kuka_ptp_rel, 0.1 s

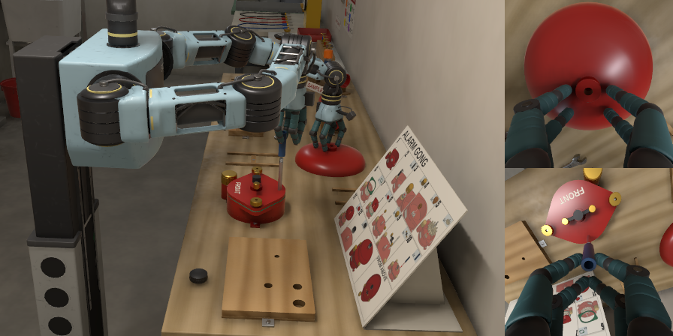R joints 92 -10 -82 70 89 -97 11, 424 132 209, 0 1 -100, 37 93 1, 11, tips 18 -13 130, 19 13 131, -19 5 130, -19 -6 130. L joints 88 49 -112 45 -74 72 -140, 562 483 59, 0 0 -100, -70 -71 0, 45, tips 19 30 131, 19 -30 131, -19 -30 131, -19 30 131. Torso joints 772. Base. Camera 340 -1209 733, 0 91 -41, 100 2 4

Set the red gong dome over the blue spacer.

R: PTP_REL {A1 -0.17, A2 0.10, A3 -0.10, A4 0.14, A5 -0.12, A6 0.12, A7 0.03}
R: GRIP(0.0)
